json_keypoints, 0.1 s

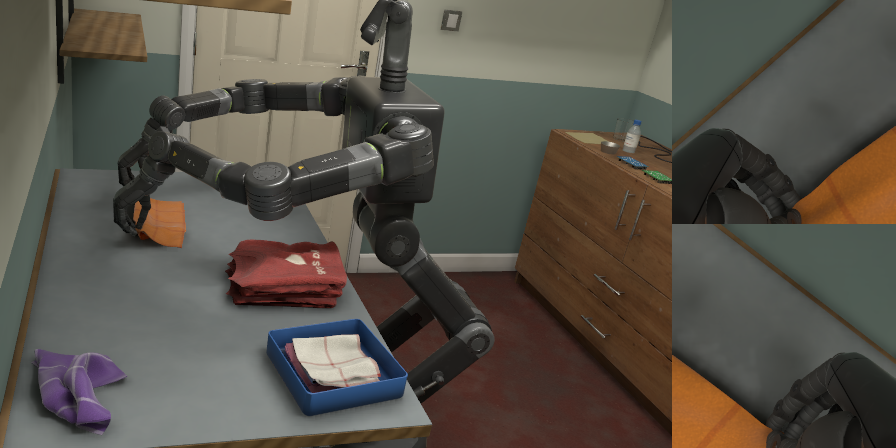R 603 -203 42, -17 5 -98, 98 5 -17, 0, tips 17 44 122, 22 57 126, 4 54 124, -12 50 121, -27 52 109. L 602 21 42, -18 -4 -98, -98 6 18, 0, tips 16 -43 122, 21 -57 125, 4 -57 125, -13 -52 122, -28 -55 109. Base. Camera 586 1617 784, -26 -88 -40, -96 23 13
{"right": {"points": [624.1, -209.3, 160.3, 593.4, -203.7, 44.0, 613.0, -202.7, 40.6], "thumb": [16.6, 44.4, 122.2], "index": [21.7, 57.1, 125.9], "middle": [4.0, 54.0, 124.3], "ring": [-12.4, 50.3, 121.4], "little": [-27.2, 52.5, 108.9]}, "left": {"points": [623.8, 26.5, 159.6, 592.4, 21.9, 43.4, 612.0, 20.6, 39.9], "thumb": [15.8, -43.2, 122.2], "index": [20.9, -56.7, 124.8], "middle": [4.4, -57.1, 124.6], "ring": [-12.8, -52.2, 121.9], "little": [-28.0, -54.6, 109.0]}, "base": [0.0, 0.0, 0.000]}

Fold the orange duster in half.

{"right": {"points": [639.7, -207.9, 149.9, 606.1, -203.0, 34.4, 625.7, -202.1, 30.4], "thumb": [17.4, 56.6, 116.8], "index": [20.5, 45.8, 121.4], "middle": [4.3, 50.2, 122.4], "ring": [-12.4, 50.2, 121.4], "little": [-27.1, 52.4, 108.9]}, "left": {"points": [639.8, 26.6, 149.4, 604.9, 22.7, 34.2, 624.4, 21.4, 30.1], "thumb": [17.0, -55.4, 117.2], "index": [20.4, -47.7, 121.5], "middle": [4.7, -52.9, 122.7], "ring": [-12.8, -52.1, 121.9], "little": [-28.0, -54.5, 109.0]}}
